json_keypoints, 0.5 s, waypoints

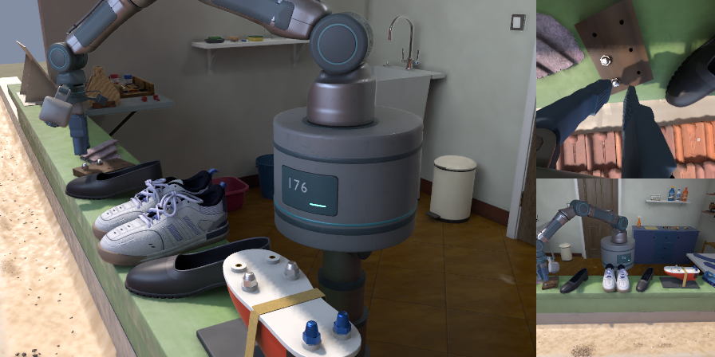R 284 -660 79, 0 2 -100, 69 72 1, 23. Base. Camera 1060 598 470, -74 -59 -33, -62 79 -1
{"arm": {"points": [284.2, -662.5, 198.9, 269.4, -675.8, 78.6, 299.1, -644.8, 79.2]}, "base": [0.0, 0.0, 0.000]}

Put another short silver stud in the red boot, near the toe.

{"arm": {"points": [282.8, -672.5, 183.4, 267.0, -686.5, 63.4, 296.6, -655.5, 63.5]}, "base": [0.3, 0.1, 0.000]}
